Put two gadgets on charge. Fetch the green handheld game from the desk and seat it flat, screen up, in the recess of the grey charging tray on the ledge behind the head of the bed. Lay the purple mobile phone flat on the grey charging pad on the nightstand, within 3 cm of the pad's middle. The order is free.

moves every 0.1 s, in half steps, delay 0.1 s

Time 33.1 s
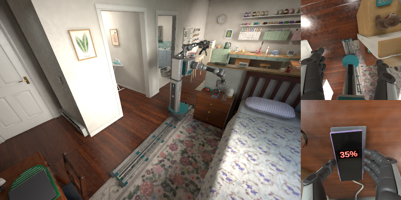C531 R786786756498600501421498562068t500453645i523539647m500539647r477539647e758668705 L759642909500600500559500419126t500576645i523426647m500426647r477426647e677602892

R500500500500500500500
hold
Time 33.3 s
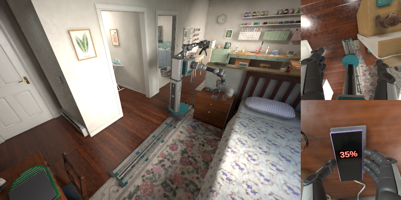C531 R786786756499600501422498562068t500453645i523539647m500539647r477539647e758668705 L759642909500600500559500419126t500576645i523426647m500426647r477426647e677602892

R500502500
R498514501
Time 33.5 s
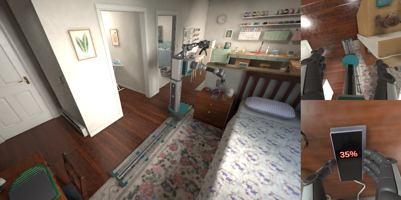C531 R786786756498600501422498562068t500453645i523539647m500539647r477539647e758669705 L759642909500600500559500419126t500576645i523426647m500426647r477426647e677602892

R496528501
R497530503
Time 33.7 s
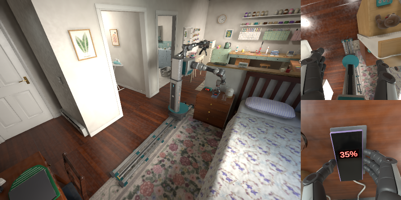C531 R786788756498600501422498562068t500453645i523539647m500539647r477539647e758670707 L759642909500600500559500419126t500576645i523426647m500426647r477426647e677602892

R499524503500502500500
R501512502
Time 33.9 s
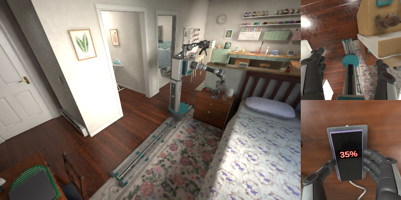C531 R786791757498600501422498562068t500453645i523539647m500539647r477539647e759671708 L759642909500600500559500419126t500576645i523426647m500426647r477426647e677602892

R498502501
hold
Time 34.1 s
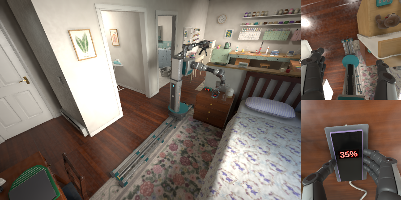C531 R786793757498600501422498563068t500453644i523539647m500539647r477539647e759672709 L759642909500600500559500419126t500576645i523426647m500426647r477426647e677602892

hold
Rt500507500m500496499r500496499
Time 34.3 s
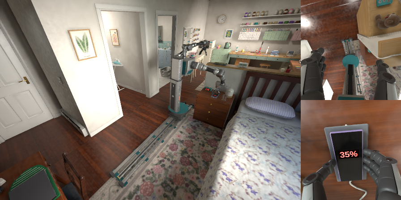C531 R786793757499600501422498563068t500453644i523539647m500539647r477539647e759672709 L758642909500600500559500419126t500576645i523426647m500426647r477426647e677602892

Rt500502500i500499500m500498500r500499500
R500500500t500499500i500501500m500501500r500501500
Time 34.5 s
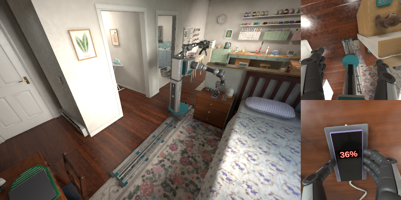C531 R786793757498600501422498563068t500453644i523539647m500539647r477539647e759672709 L759642909500600500559500419126t500576645i523426647m500426647r477426647e677602892

R500496500t500499500i500502500m500501500r500501500
R500484500t500498500i500502500m500502500r500502500
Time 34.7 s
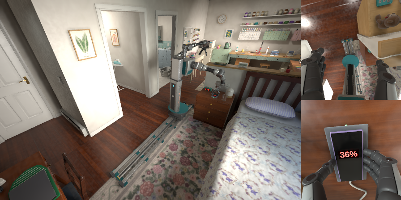C531 R786792757498600501422498563070t500452644i523539647m500539647r477540647e759672708 L758642909500600500559500419126t500576645i523426647m500426647r477426647e677602892

R500468500t500498500i500503500m500503500r500503500
R499442498t500495500i500508500m500509500r500509500
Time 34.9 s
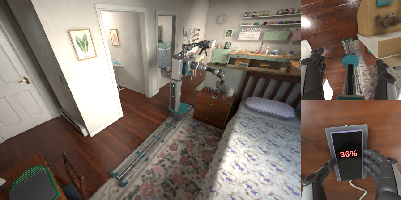C531 R786791757498600501422498563071t500452644i523540647m500540647r477540647e759671708 L759642909500600500559500419126t500576645i523426647m500426647r477426647e677602892

R495418493501500502500t500490500i500513500m500514500r500513500
R488406485t500487501i500517500m500517500r500517500
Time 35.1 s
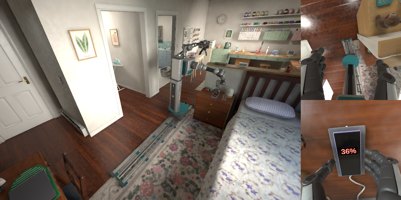C531 R786785756499600501422498563075t500450644i523543647m500543647r477543647e757668704 L759642909500600500559500419126t500576645i523426647m500426647r477426647e677602892

R480408478t500487501i500516500m500516500r500516500
R480428478t500490500
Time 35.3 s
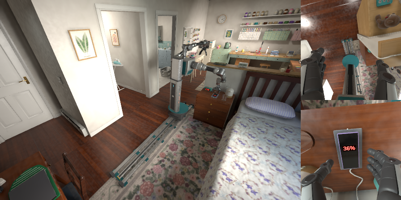C531 R784774755498600502422498563092t500444645i523552647m500553647r477552647e753663698 L759642909500600500559500419126t500576645i523426647m500426647r477426647e677602892

R486452480m500505499
R491478488
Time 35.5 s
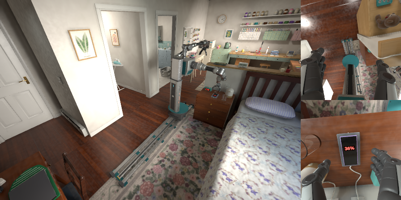C531 R782765752498600502422498563109t500436645i523562647m500562647r477562647e747659691 L758642909500600500559500419126t500576645i523426647m500426647r477426647e677602892

Rt500500499
hold
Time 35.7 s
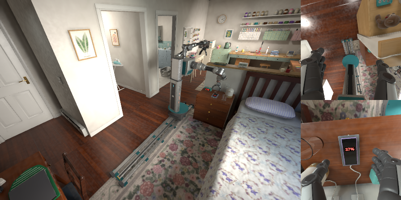C531 R781763751498600502422498563110t500435645i523562647m500562647r477563647e747659690 L758642909500600500559500419126t500576645i523426647m500426647r477426647e677602892

hold
R500498500
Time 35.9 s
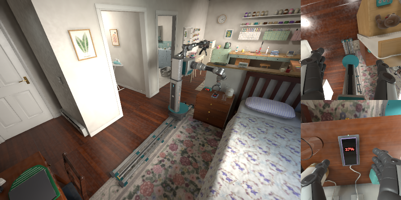C531 R781763751498600502422497563110t500436645i523562647m500563646r477563647e747659690 L759642909500600500559500419126t500576645i523426647m500426647r477426647e677602892

hold
R500500500
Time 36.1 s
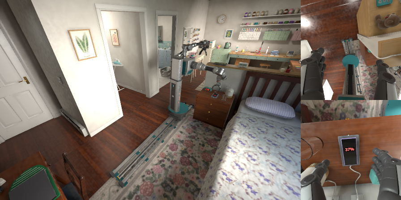C531 R781763751498600501422497563110t500436644i523562647m500563646r477563647e747659690 L759642909500600500559500419126t500576645i523426647m500426647r477426647e677602892

hold
hold
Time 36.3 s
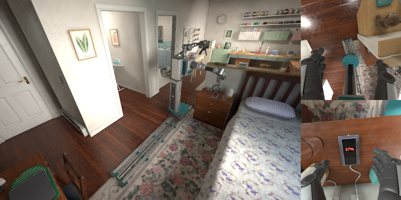C531 R781763751498600502422497563110t500436644i523562647m500563646r477563647e747659690 L758642909500600500559500419126t500576645i523426647m500426647r477426647e677602892

hold
hold
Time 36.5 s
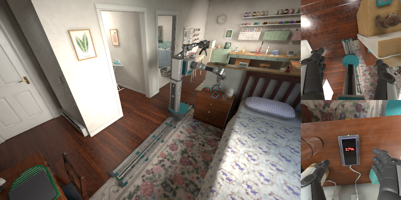C531 R781763751498600501422497563110t500436644i523562647m500563646r477563647e747659690 L759642909500600500559500419126t500576645i523426647m500426647r477426647e677602892

hold
hold
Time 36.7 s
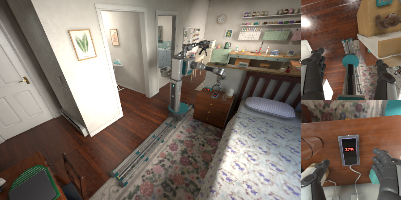C531 R781763751498600501422497563110t500436644i523562647m500563646r477563647e747659690 L759642909500600500559500419126t500576645i523426647m500426647r477426647e677602892

hold
hold
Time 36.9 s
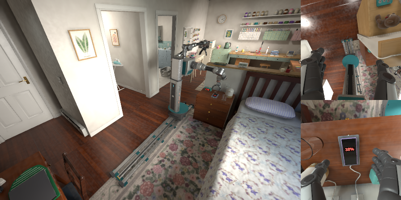C531 R781763751498600501422497563110t500436644i523562647m500563646r477563647e747659690 L759642909500600500559500419126t500576645i523426647m500426647r477426647e677602892

hold
hold
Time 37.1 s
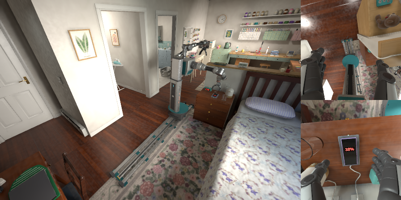C531 R781763751498600501422497563110t500436644i523562647m500563646r477563647e747659690 L759642909500600500559500419126t500576645i523426647m500426647r477426647e677602892

done
